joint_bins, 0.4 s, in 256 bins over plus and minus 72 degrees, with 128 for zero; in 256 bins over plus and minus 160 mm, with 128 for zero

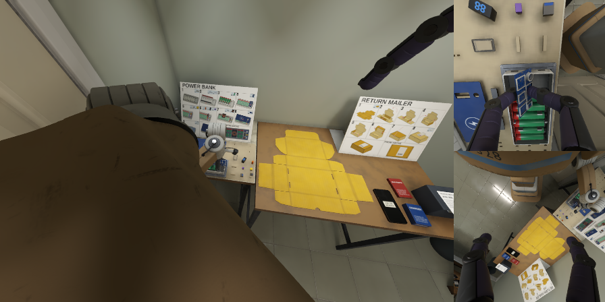R joints 161 -20 -132 57 14 96 156, 274 56 600, 0 0 -100, 0 100 0, 126, tips 0 -74 146, 0 74 147. L joints -9 3 23 108 33 -103 -4, 222 441 34, 0 0 -100, -62 -79 0, 0, tips 0 3 137, 0 -7 142. Torso joints 674. Base. Head 60 52. Camera 45 65 685, 31 53 -79, 87 -50 0

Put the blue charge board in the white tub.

129 129 128 130 128 127 128 255 128 128 128 128 128 128 126 132 126 137 128 118 132 0 128 138 130 128 107 140 128 128 128 128 128 128
